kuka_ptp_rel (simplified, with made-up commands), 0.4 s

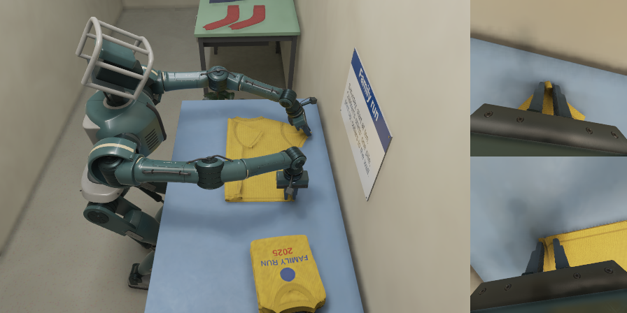R joints 96 12 -117 42 -67 77 -64, 628 -166 794, 0 0 -100, -100 0 0, 19. L joints 88 13 -102 34 87 -54 26, 741 187 797, 49 -1 -87, 0 -100 1, 17. Torso joints 260. Base. Camera 458 -1020 1906, -2 69 -72, 100 1 -3

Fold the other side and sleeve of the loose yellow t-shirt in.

R: PTP_REL {A1 0.48, A2 1.27, A3 0.06, A4 2.52, A5 -0.04, A6 -0.54, A7 0.96}
R: GRIP(10.0)
L: PTP_REL {A1 -0.01, A2 0.08, A3 0.00, A4 0.11, A5 -0.09, A6 0.08, A7 0.04}
L: GRIP(9.6)
